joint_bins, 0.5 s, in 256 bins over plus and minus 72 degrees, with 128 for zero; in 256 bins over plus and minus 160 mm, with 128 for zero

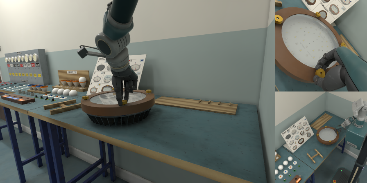R joints 39 83 -87 128 14 -32 63, 354 -238 102, -1 1 -100, 93 36 0, 16, tips 17 31 124, 24 60 125, 6 64 126, -11 43 56, -22 42 51. Torso joints 820. Base. Camera -85 -577 249, 83 51 -21, 52 -85 -5

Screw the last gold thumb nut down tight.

129 117 124 136 114 81 179 5 128 128 128 128 130 128 128 128 128 128 128 128 128 128 128 128 128 128 128
